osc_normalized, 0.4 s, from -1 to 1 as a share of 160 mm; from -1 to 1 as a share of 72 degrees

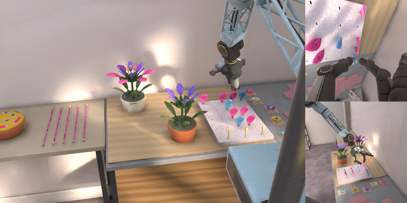R 862 -14 161, 40 -24 -88, 91 13 38, 17, tips 0 -21 176, 30 125 157, 0 19 178, -30 124 158. Camera -433 467 864, 86 -6 -51, -9 -100 -3

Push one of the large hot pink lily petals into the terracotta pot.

[0.099, -0.107, -0.207, 0.066, -0.017, -0.019, 0.78, 0.000, 0.000, 0.000, 0.000, 0.000, 0.000, 0.000, 0.000, 0.000, 0.000, 0.000, 0.000]
